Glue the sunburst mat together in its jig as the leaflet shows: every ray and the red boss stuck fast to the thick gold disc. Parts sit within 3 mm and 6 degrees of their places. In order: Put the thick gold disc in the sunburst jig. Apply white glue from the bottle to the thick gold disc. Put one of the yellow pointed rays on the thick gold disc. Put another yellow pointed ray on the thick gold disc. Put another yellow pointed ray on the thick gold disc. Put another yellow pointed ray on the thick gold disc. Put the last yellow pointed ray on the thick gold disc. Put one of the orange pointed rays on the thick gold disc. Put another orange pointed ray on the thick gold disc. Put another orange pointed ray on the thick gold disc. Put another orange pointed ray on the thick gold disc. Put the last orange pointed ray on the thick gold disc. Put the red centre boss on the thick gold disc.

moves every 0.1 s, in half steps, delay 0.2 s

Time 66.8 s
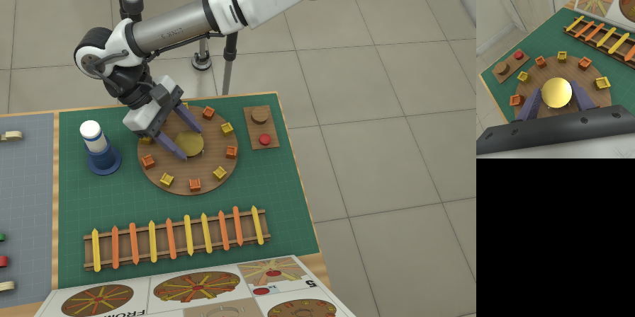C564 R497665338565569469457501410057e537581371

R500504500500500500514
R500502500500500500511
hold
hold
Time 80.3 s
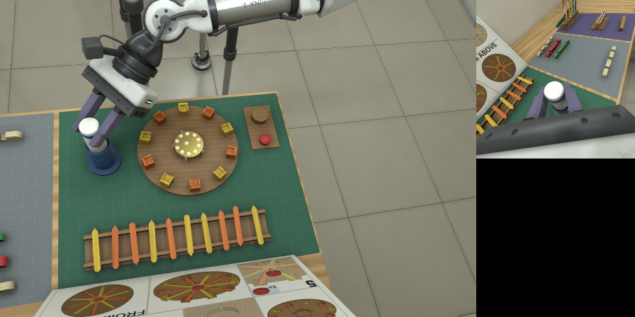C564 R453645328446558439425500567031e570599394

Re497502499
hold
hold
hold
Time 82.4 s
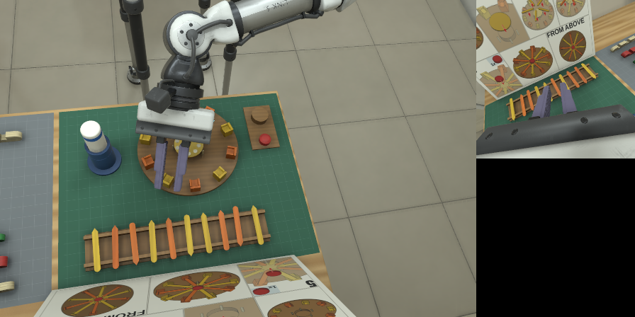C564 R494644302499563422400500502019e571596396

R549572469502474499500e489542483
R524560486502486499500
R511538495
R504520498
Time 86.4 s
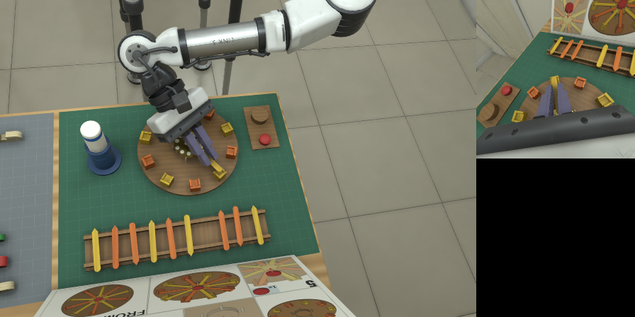C564 R506663328556563446430501428009e560610384

R502500499
hold
hold
R500502500503500501500
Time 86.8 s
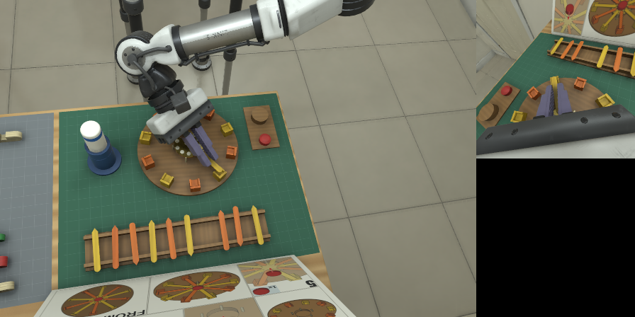C564 R506663328557562446431500428009e557595381

hold
R500504500
R501514502e499494498
R501516502e490486494
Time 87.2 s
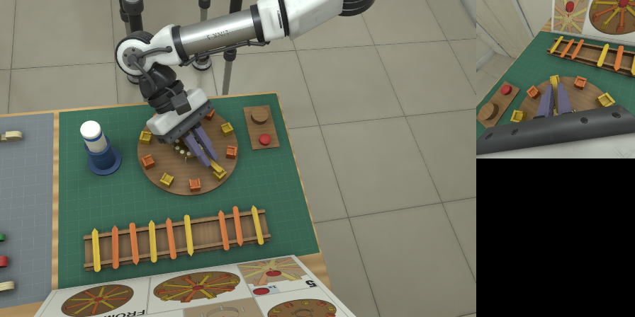C564 R507663328556563447431501428009e557595381

R500512500e490482494
R502508499500500500510e494486496
Re497494499
hold
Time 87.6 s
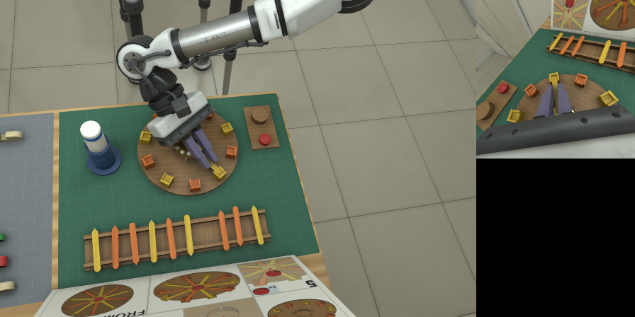C564 R507666328556563447431501428009e555592380

hold
hold
hold
hold
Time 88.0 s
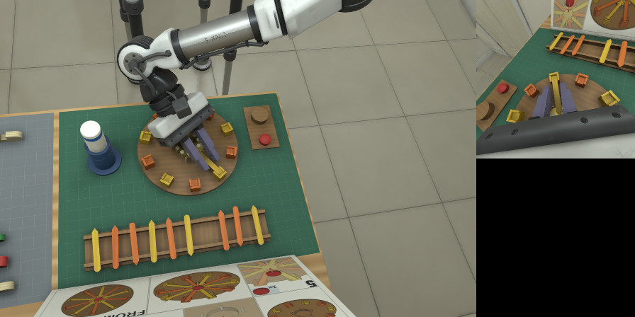C564 R507666328556563447431501428019e555592380

hold
R500484500e496474502
R497468495500502500500e495460504
R492462470500512500500
R485466443500522500500
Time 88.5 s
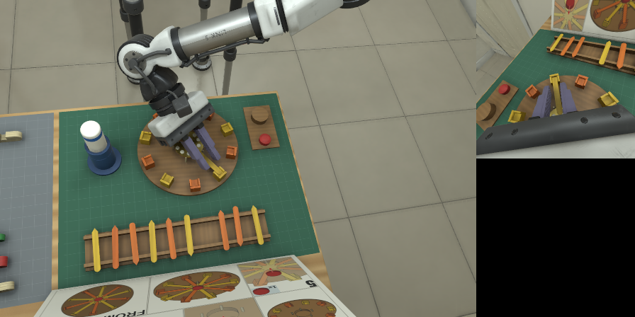C564 R507663328556563446430501428019e554588380

R474476419500534500500
R462484408498542501500
R449490405498546501500
R438496410498546501500e486496489
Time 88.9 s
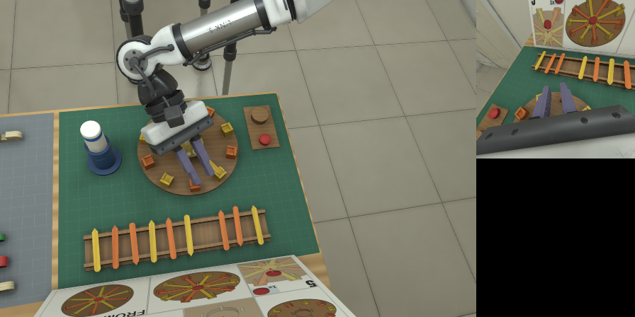C564 R501657312542563435416501446019e554583381

R430504421498544501500e480502483
R430508434497542499500e480510481
R443514452500532500500
R461518470500520500500
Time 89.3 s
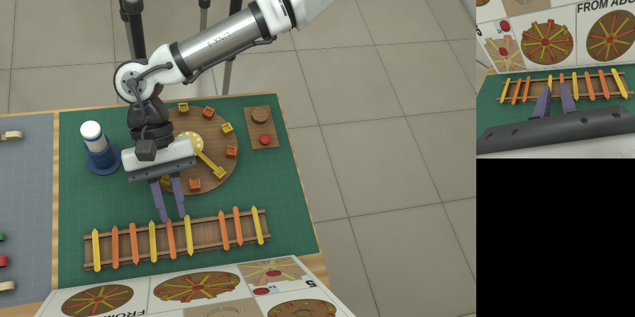C564 R487657295520562424403501475019e550584378

R479518488500510500500
R492514497
R500508500
R500506500
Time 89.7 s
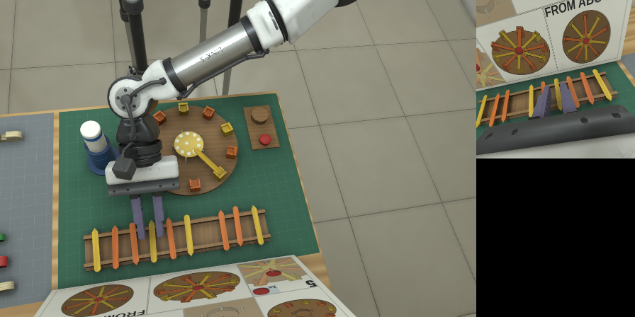C564 R482661291513563423401501484019e548587375

hold
hold
hold
R501520488
R503536479498502501500
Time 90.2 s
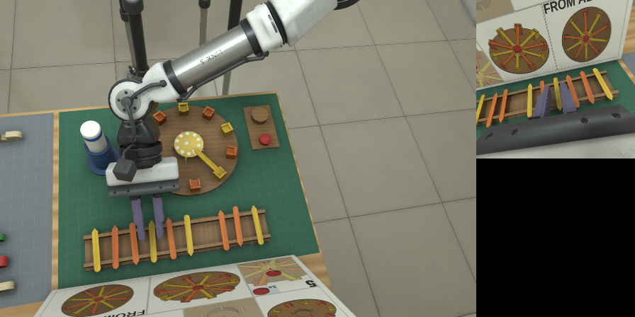C564 R482661291513563423401501484019e548588375

R503532483
R502518495500500500500
hold
hold
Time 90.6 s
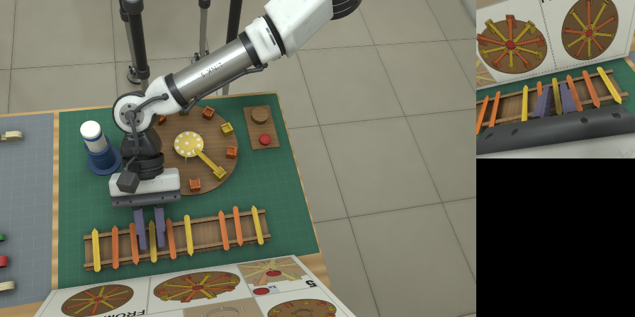C564 R482667288512562423401501485019e547592374

R502500499500500500489
hold
R500500500
hold
hold
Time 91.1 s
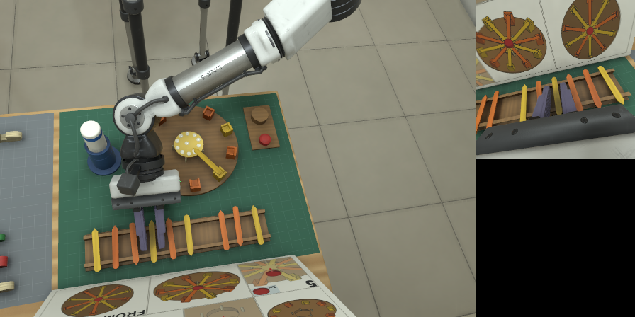C564 R482668288512562423401501485019e547593374

hold
hold
R500500500500500500497
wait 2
R500484500e502484504
R501468506500502500500e507470510
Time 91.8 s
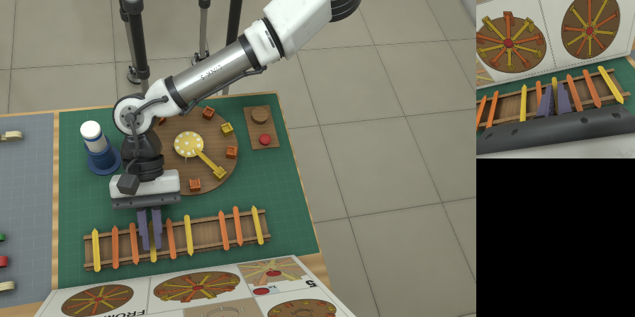C564 R482668288512562423401501485009e547593374

R507460532500514500500e533460531
R511464564500530500500e561452557
R517474590500542500500e579454579
R517486607500550500500e596478600
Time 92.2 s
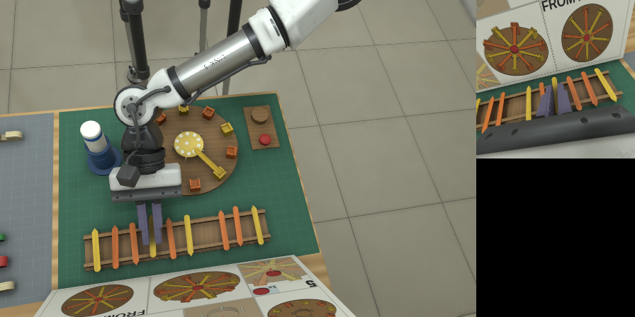C564 R483661292507562422400501492009e554585380

R517496612500554500500e600502614
R516504606500550500500e588526613
R513514581500538500500e567538592
R508518554500526500500e545540565
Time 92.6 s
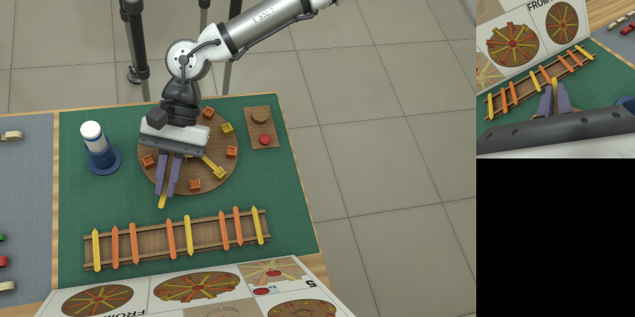C564 R487659315479563425404501528009e573584403

R504518527500514500500
R502514508
R500510500e506516504
R500506500e504518503
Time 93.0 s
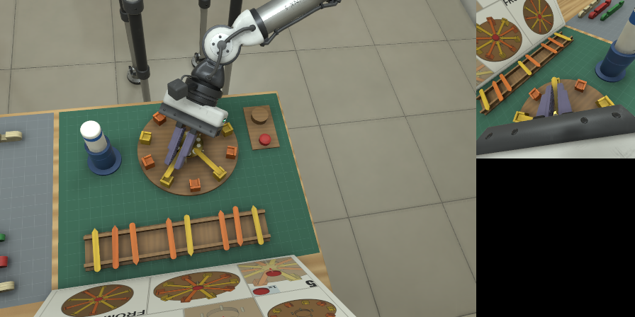C564 R489662325467563430410501543009e579590411

Re504510503
hold
hold
hold
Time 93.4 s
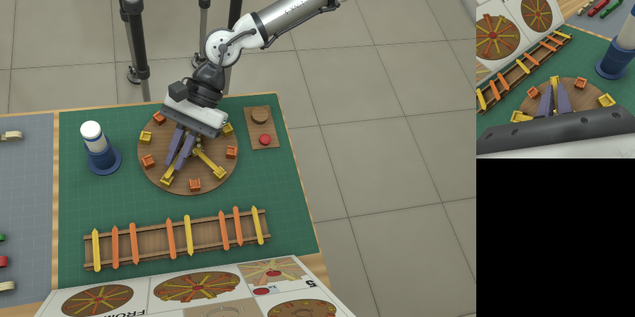C564 R489663325467563430410501543009e580592412

R499510498
R499518498
R500516500
R500508500500502500510
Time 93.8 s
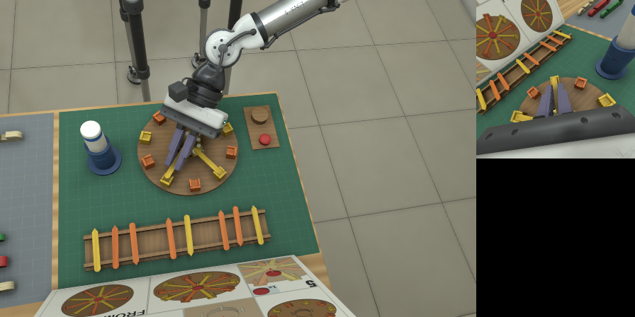C564 R489665325467563430410501543009e580595411

hold
hold
hold
hold
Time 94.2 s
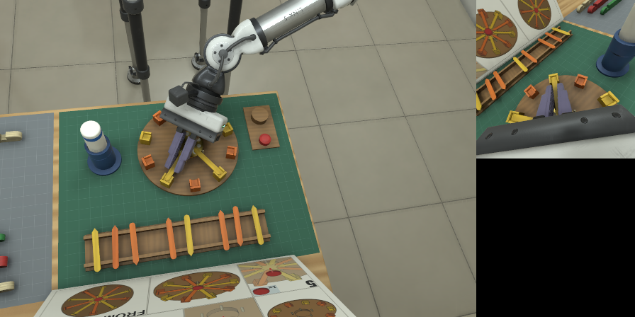C564 R489666325466563430410501544009e580596411

hold
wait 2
R500484500
R500470496503498501500
R506464477508486498500
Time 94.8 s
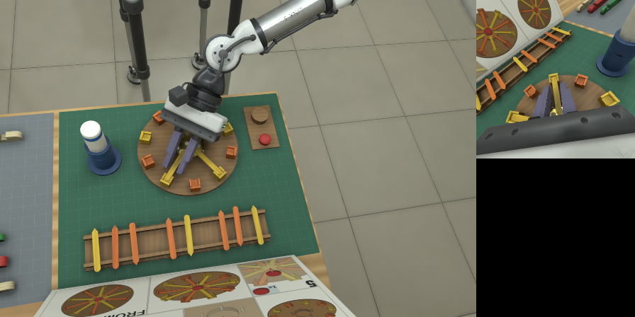C564 R489666325466563430410501544019e580595412

R515468453516472497500e465432455
R521476425525458497500e440428427
R528486406530448497500e427442415
R527496405531446496500e421466412
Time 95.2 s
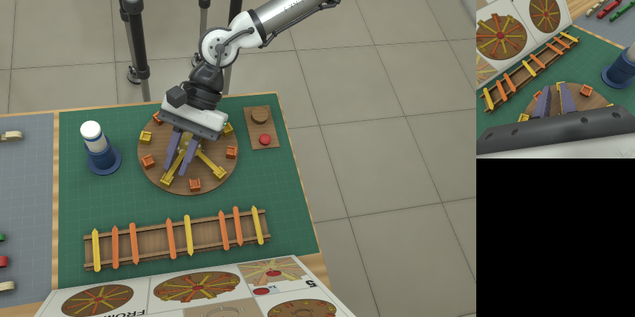C564 R491659318477569431405499530019e572582402

R525504414529450495500e425488419
R518514438521462497500e443504439
R512520461513474498500
R508520480506486499500
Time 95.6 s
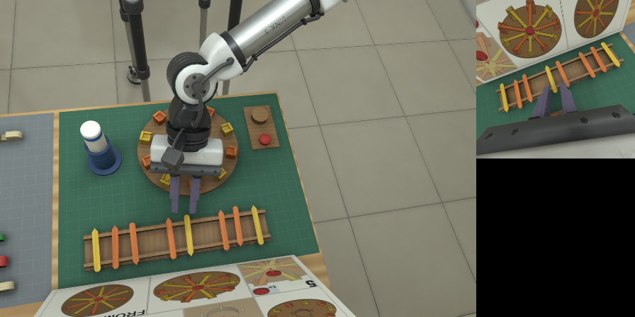C564 R496658298503583444400499493019e558578386

R504514494
R502508499
R500504500
hold
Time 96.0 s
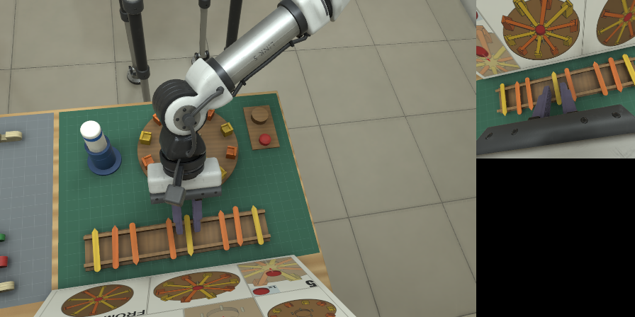C564 R498662294509585448401500484019e555580383

hold
hold
R500520496
R500536491
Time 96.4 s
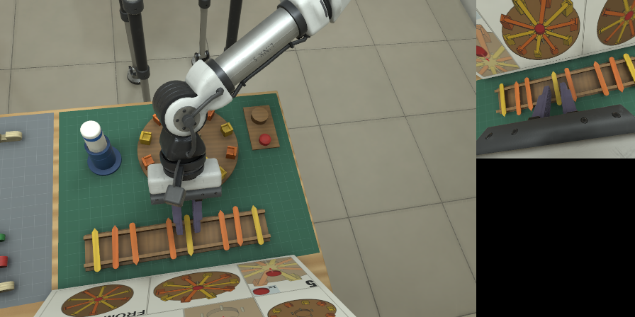C564 R498662294509585448401500484019e555580383

R501532493
R501516497
R500506500
hold
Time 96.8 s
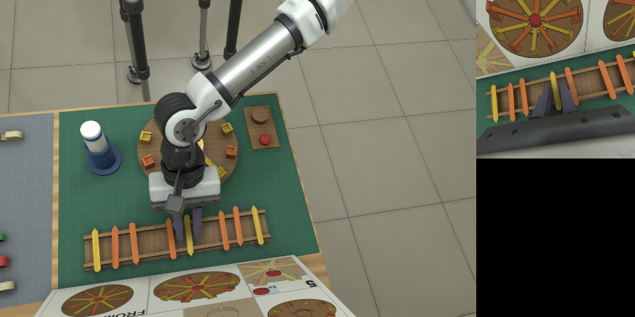C564 R498668293509585448401500484019e555584381

hold
R501500502500500500489
hold
R500500500
hold
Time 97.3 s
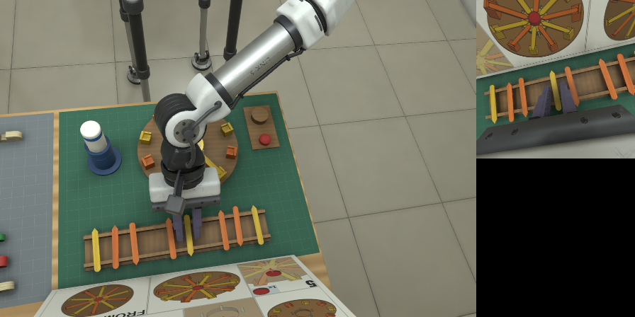C564 R498668293509585448401500484019e555584381

hold
hold
R500486500500500500497
R502470504500504500500
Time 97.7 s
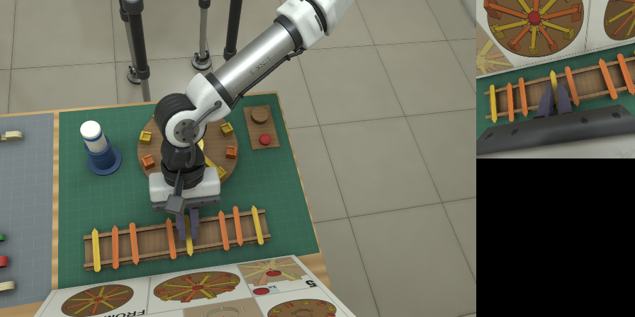C564 R498668293509585448401500484010e555584381

R506462530499522498500
R509464560500542500500
R517474590502562499500
R518484609500576500500e589500614
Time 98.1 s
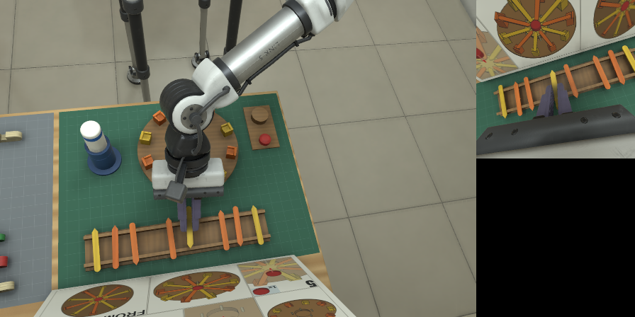C564 R499661300501585447400501500009e561579389

R519492616501578502500e583514620
R519496611501576502500
R517500607501576502500
R518506609501576502500
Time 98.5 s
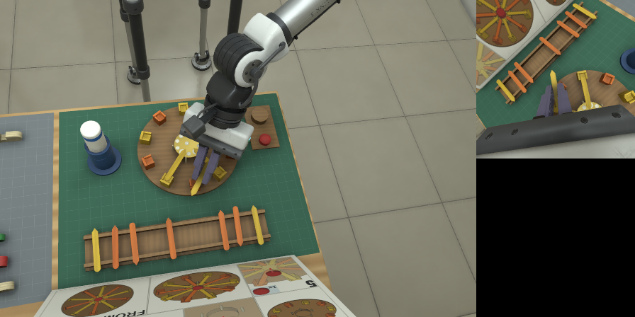C564 R503659323473585455415501552009e577579413

R515510595501566502500
R510516571501550502500
R505518542500530500500
R503518516502512499500
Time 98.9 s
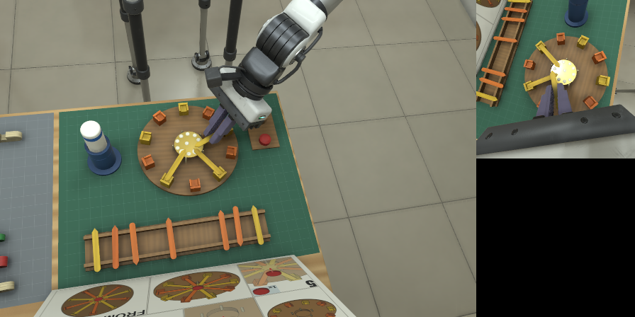C564 R506661343455585472448500585009e585588430

R502512504
R500508500
hold
hold
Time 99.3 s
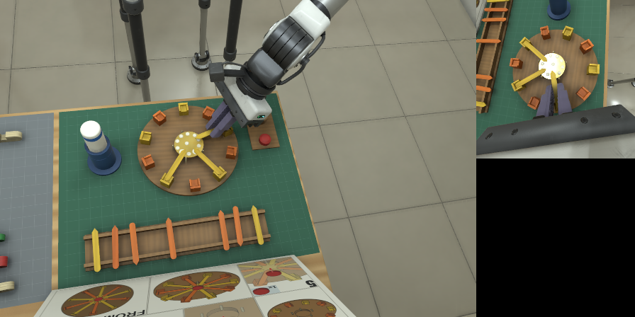C564 R507664345454585475452500588009e586591431

R500502500
R500508500
R500516500
R501516502
R501510502500500500510
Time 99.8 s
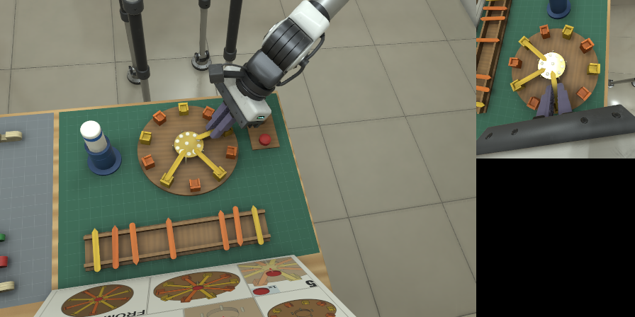C564 R507665345454585475452499588009e586592431

hold
hold
hold
hold
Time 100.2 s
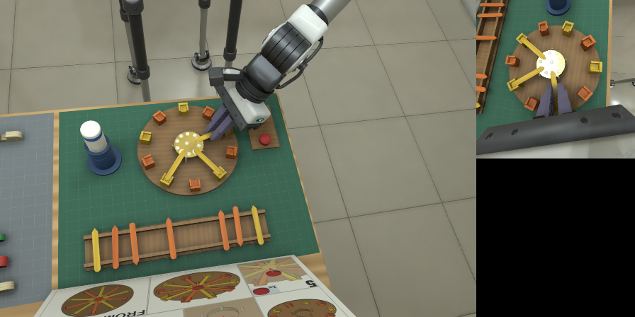C564 R507666345454585475452500588009e586592431

hold
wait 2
R500484500
R502470495500498500500
R514464473496480502500
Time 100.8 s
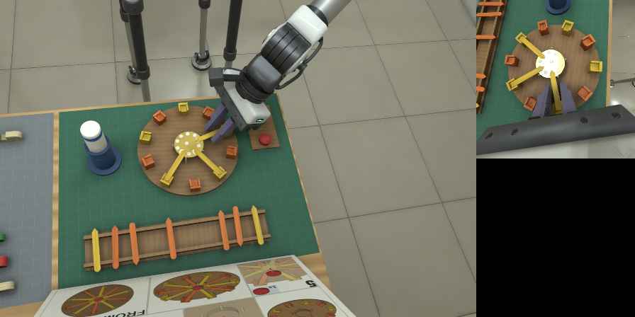C564 R507667345454585476452499588019e586592431

R526468447495460503500
R536476423493440504500
R543484406491428504500e485462469
R547488397488422503500e495520462
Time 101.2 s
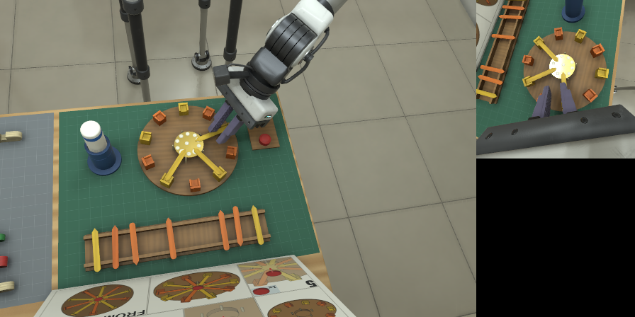C564 R511659337459584464435501576019e584584430

R553492394488418503500e499562452
R555498393487416504500e493566441
R555504398487418504500e479552426
R544510416488432503500e474544428
